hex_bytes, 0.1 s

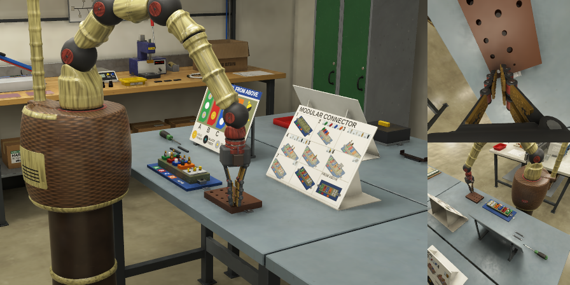R 68 682 1832, -1 100 0, 98 1 21, 8. Base. Camera 725, 0 26 97, 100 0 0

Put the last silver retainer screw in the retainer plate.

7FF7FA7B3800800800FFF800800800
